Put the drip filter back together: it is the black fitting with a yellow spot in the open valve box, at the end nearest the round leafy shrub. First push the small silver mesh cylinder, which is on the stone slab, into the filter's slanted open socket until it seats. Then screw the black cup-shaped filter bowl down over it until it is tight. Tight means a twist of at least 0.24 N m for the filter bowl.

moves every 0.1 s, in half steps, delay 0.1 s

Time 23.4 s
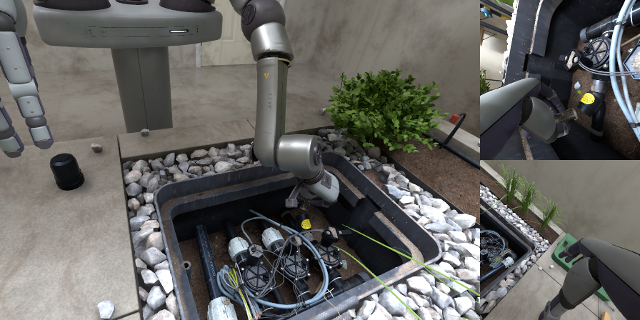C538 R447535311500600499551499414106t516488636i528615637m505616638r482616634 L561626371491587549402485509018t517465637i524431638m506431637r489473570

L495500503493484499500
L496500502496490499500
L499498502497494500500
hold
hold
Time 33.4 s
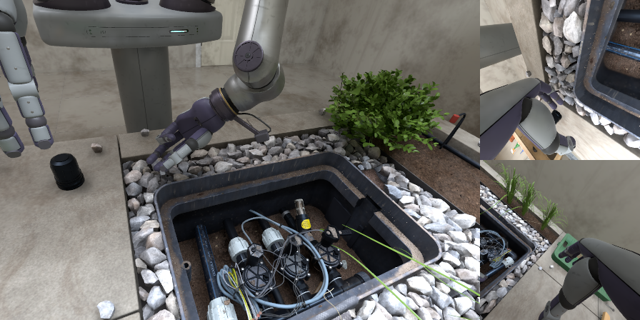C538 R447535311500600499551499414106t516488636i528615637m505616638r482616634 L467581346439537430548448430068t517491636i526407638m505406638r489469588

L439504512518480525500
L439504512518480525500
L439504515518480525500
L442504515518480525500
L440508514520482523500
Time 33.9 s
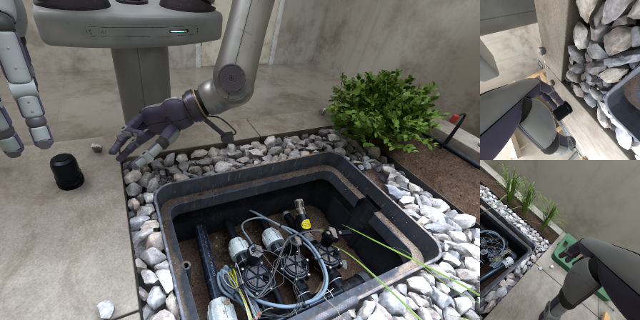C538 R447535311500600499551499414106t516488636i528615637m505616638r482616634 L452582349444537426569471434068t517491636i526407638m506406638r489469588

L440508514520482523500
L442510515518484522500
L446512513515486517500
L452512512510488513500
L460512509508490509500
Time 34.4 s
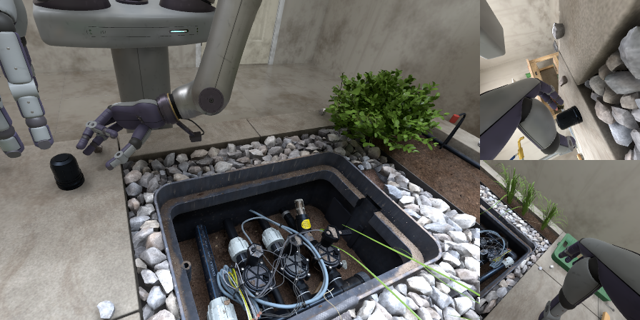C538 R447535311500600499551499414106t516488636i528615637m506616638r482616634 L436585352450540423583497444068t517491636i526407638m505406638r489469588

L475510506
L490504502
L499500502499500502500
hold
hold
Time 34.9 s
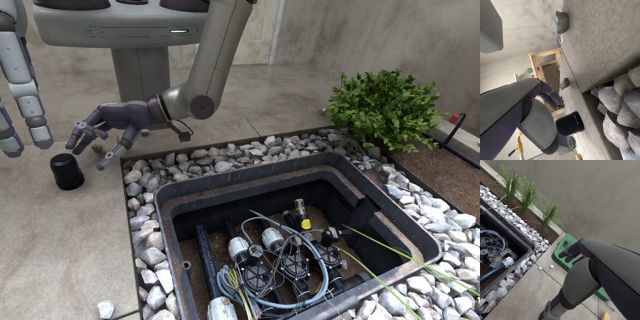C538 R447535311500600499551499414106t516488636i528615637m506616638r482616634 L432586353451540423584500446068t517491636i526407638m506406638r489469588

L492506491t500499500i500501500m500501500
L482512481t500497500i500502500m500503500
L480514477t500494500m500502500
L483514476t500487500i500505500m500505500r500501496
L485512478t500499500i500501500m500501500r500500501
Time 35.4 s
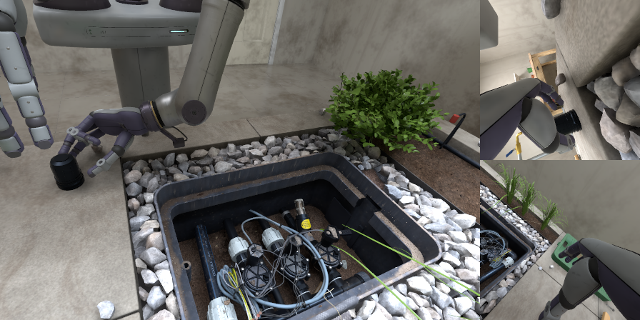C538 R447535311500600499551499414106t516488636i528615637m506616638r482616634 L429589348450540423584500446060t517485636i526409638m506409638r489469587

L485512480t500493500i500505500m500505500r500501498
L490508484t500502500i500502500m500502500r500499502
L492506488t500494500i500503500m500503500r500500499
L495504493t500503500i500501500m500501500r500499502
Lm500499500r500500501
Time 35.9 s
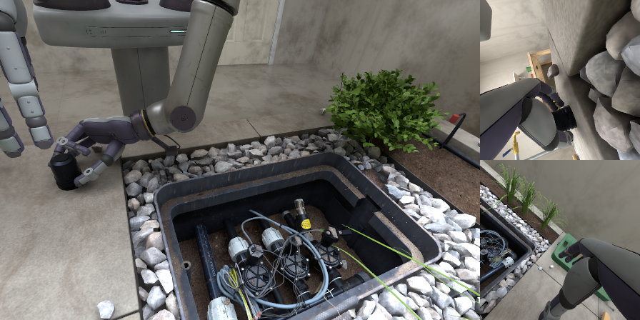C538 R447535311500600499551499414106t516488636i528615637m505616638r482616634 L426591345450540423584500446051t517481637i526413638m505413638r489469587

Lm500499500
hold
Lt500497500i500503500m500503500
Lt500495500i500505500m500505500
L501500498i500505500
Lt500496500i499505500m500505500
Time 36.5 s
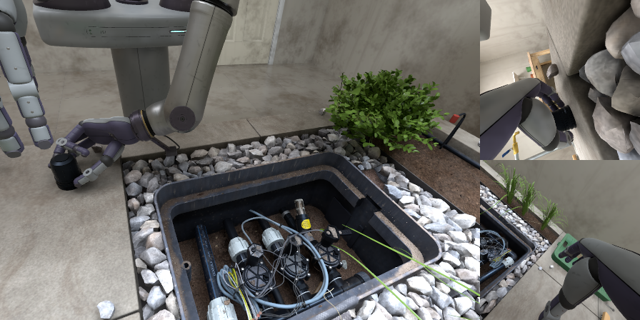C538 R447535311500600499551499414106t516488636i528615637m506616638r482616634 L426591344451540423584500446047t517480637i525417638m505417638r489469588

Lt500496500i499506500m500505500
Li499506500m500505500
Lt500502500i500501500m500505500
Lm500505500
Lt500492499i500506499m500503499
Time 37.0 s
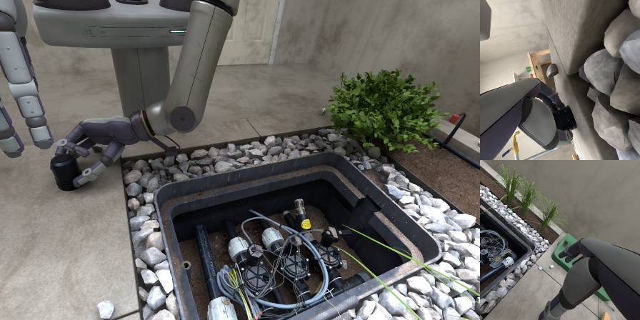C538 R447535311500600499551499414106t516488636i528615637m505616638r482616634 L426591344451540423584500446043t517481637i525421638m506423638r489469588

Lt502474495i499514497m500509497r500501496
Lt503460488i498521494m500515493r500502495
Lt504458485i498522493m500518492r500501495
Lt504458485i498524493m500520492r500501495
Lr500501495
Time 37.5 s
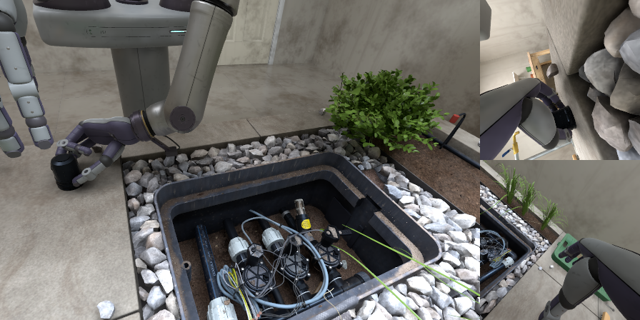C538 R447535311500600499551499414106t516488636i528615637m505616638r482616634 L426591344451540423584500446037t517477637i525423638m506424638r489471582

Lr500501495
Lr500501495
Lr500501495
L500498500r500501495
L500488500r500500495
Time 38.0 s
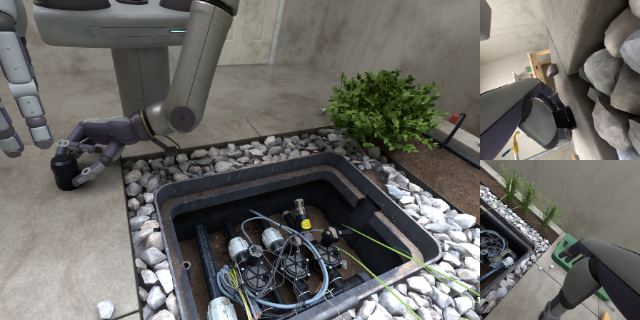C538 R447535311500600499551499414106t516488636i528615637m505616638r482616634 L426591344451540423584500446037t517477637i525423638m506424638r489473574

L500476500
L500462500
L502456501500502500500
L507470503497510495500
L515490507492518488500
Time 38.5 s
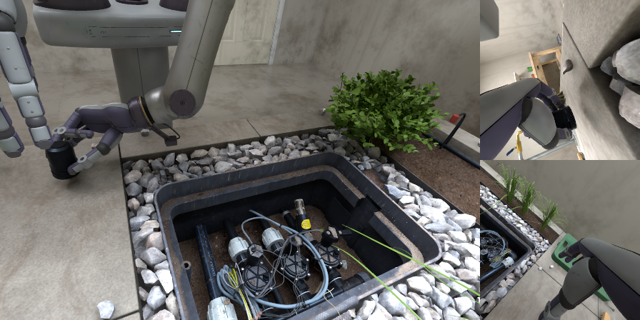C538 R447535311500600499551499414106t516488636i528615637m506616638r482616634 L427583345449540424582498443037t517477637i525423638m506424638r489472571

L522498508487522484500
L525500510485526483500
L525500510484528482500
L525500510484528482500
L527500508484528482500
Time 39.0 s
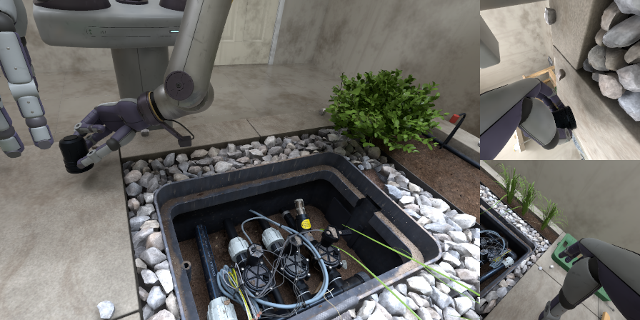C538 R447535311500600499551499414106t516488636i528615637m505616638r482616634 L433582348437538432565477427037t517477637i525423638m506424638r489472571

L528500510484528482500
L528500510483528483500
L527500511484528485500
L527500511485530483500
L530500511485530483500
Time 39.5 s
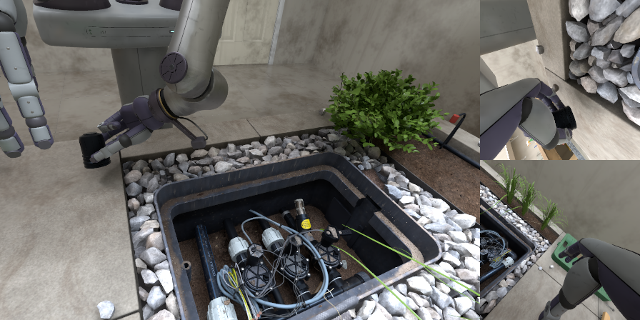C538 R447535311500600499551499414106t516488636i528615637m505616638r482616634 L440582351426539445538456418037t517477637i525423638m505424638r489472571

L531500509488530486500
L532500511488532486500
L536500513491534485500
L537500514494532485500
L542500515495532483500
